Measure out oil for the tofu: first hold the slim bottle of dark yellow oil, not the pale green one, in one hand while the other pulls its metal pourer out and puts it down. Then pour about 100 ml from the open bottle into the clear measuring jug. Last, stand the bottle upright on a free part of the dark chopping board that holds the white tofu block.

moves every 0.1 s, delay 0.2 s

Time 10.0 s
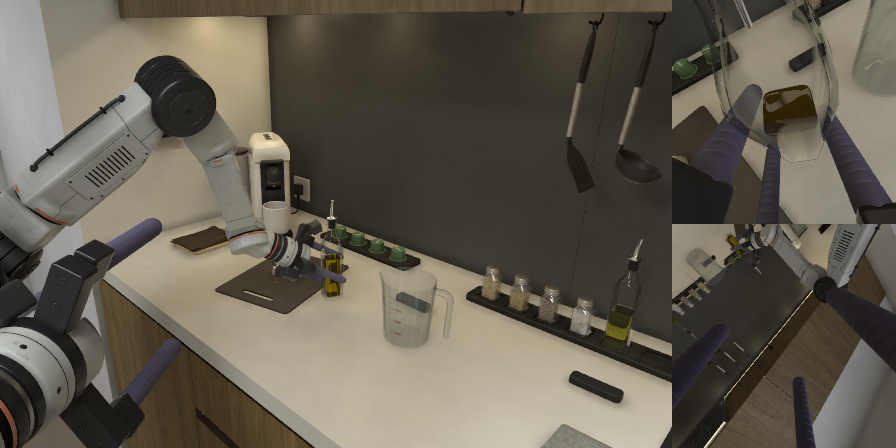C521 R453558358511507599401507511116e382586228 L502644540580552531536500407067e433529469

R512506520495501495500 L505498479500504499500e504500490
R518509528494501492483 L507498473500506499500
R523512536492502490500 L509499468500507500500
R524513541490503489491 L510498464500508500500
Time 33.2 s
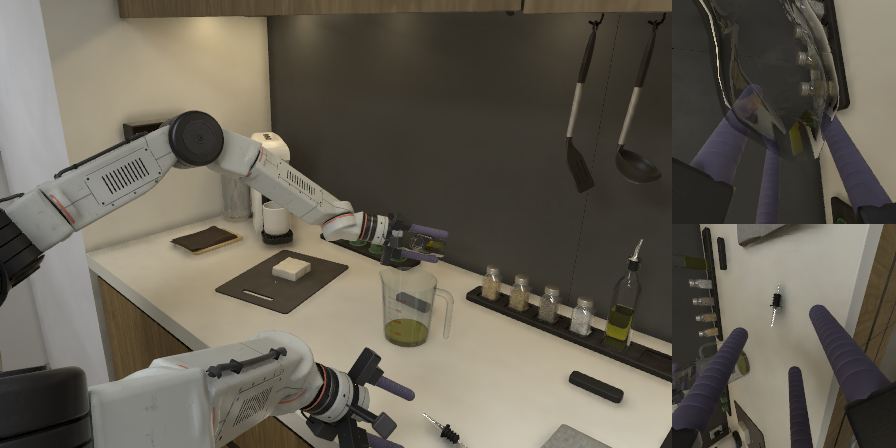C521 R523644412566565538516538409076e452558304 L563624540597523502479591465067e428554501

L499499499497500501500
L499500500493499503500
L498502502490499505500
L495503503487499506500
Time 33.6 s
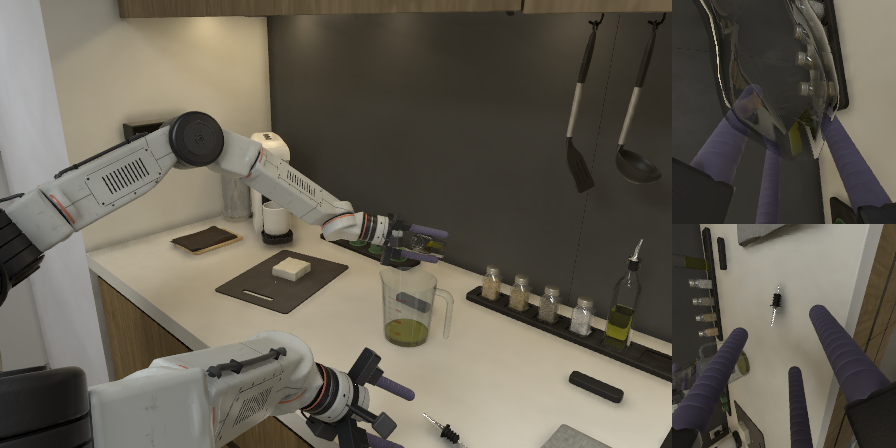C521 R523644412566565538516538409076e452558304 L564625540597524501478590461067e428554501

L489504504485498506500
L482503506484496506500
L474502506483494505500
L468502506483493504500e487488506
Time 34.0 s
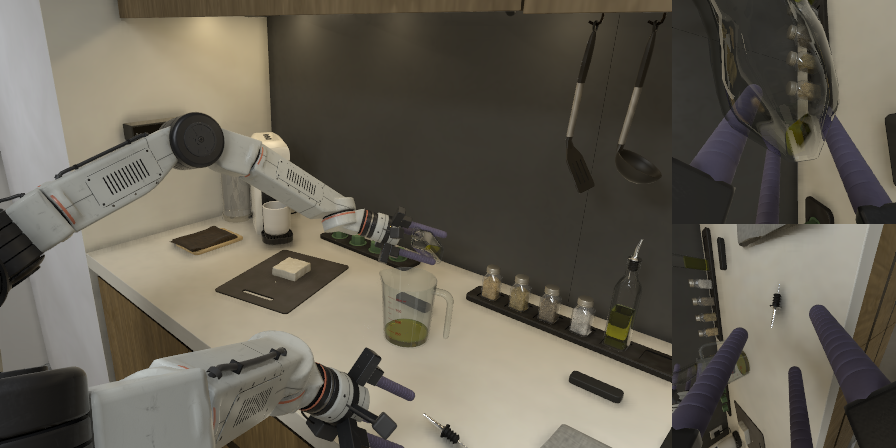C521 R523644412566565538516538409076e452558304 L561628543595533498472577443067e426553502

L462502508484492503500
L459501508485491503500
L454501508486489503500
L451502507487489502500e470483510
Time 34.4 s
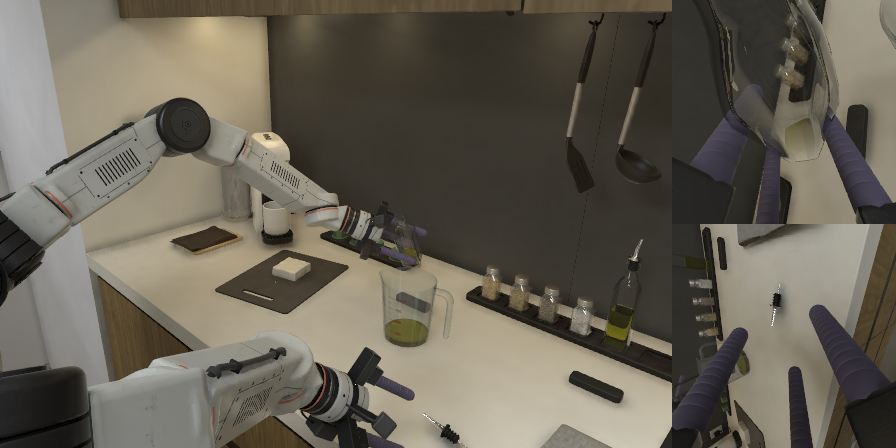C521 R523644412566565538516538409076e452558304 L546629546593538500477558422067e416546507

L448502507487489501500e478480501
L446501508487488501500e478479498
L446501509487487502500e474481501
L446502508487487502500e479482497
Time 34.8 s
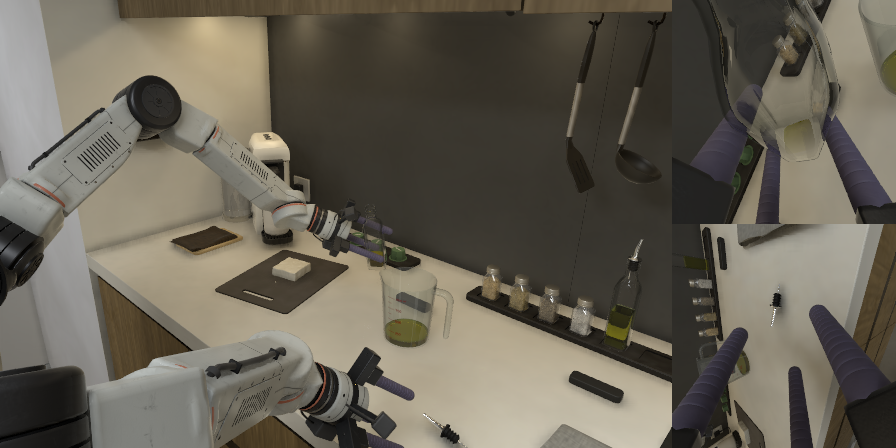C521 R523644412566565538516538409076e452558304 L525631550591541508490540409067e402536509

L446502508488487501500e492479487
L446502509488487501500e502478480
L446501509488487501500e507480478
R499499498 L446503509488488502500e510484478
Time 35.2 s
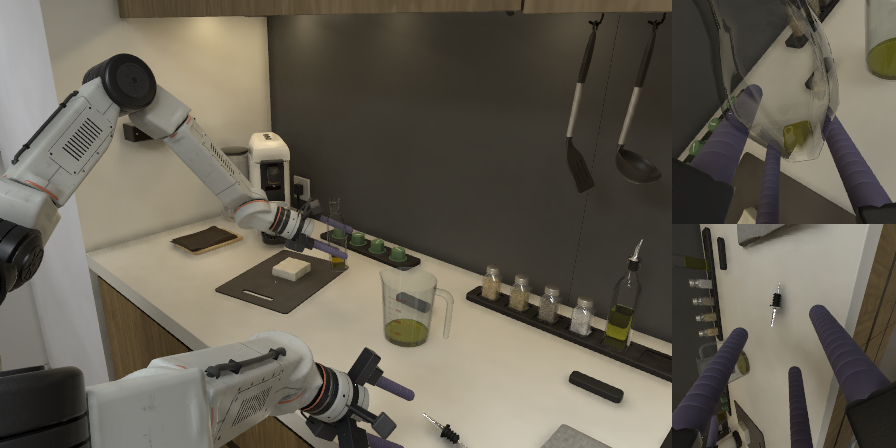C521 R523644412566565538516538409076e452558304 L501633554588545517509520402067e396526504

L451508508489489502500e517492482
L459514507491490501500e516500492
L476517505495494500500e510508503
L491517502499498500500
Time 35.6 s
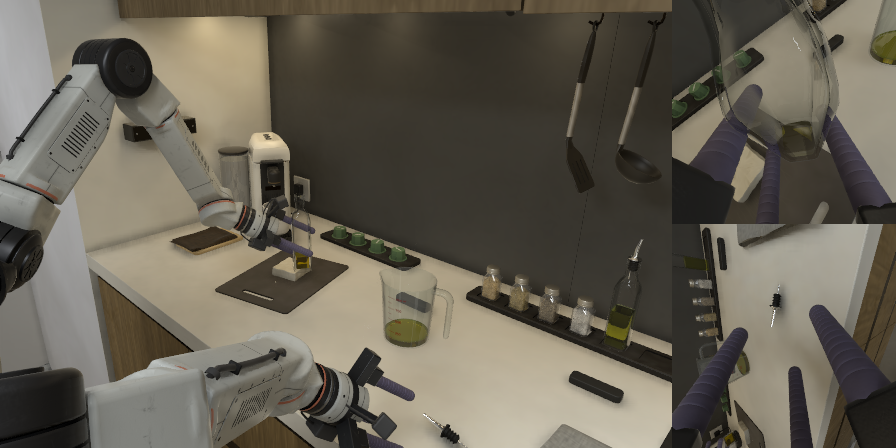C521 R523644412566565538516538409076e452558304 L479636558583551524526503403067e400521497

L497510500
hold
hold
hold
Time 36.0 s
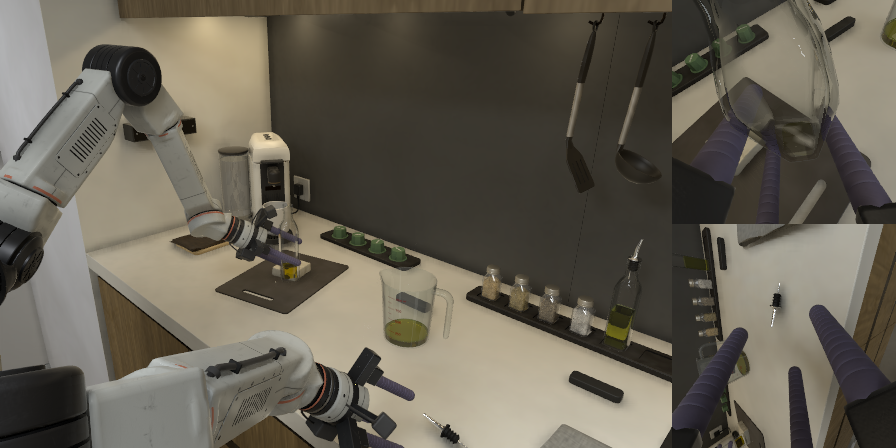C521 R523644412566565538516538409076e452558304 L475643560582551525529500404067e401524499

L499505499
L499513499
L499516499
L499514499
